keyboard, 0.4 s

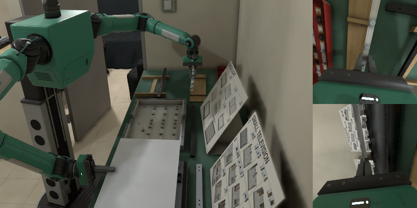R -203 740 928, 99 1 -10, -1 100 1, 2. L 176 728 1761, 0 100 0, -99 0 14, 15. Base. Camera 814, -3 46 89, 100 5 0

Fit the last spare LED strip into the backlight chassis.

R> x2 L> a64 r8 s81 q1 x15
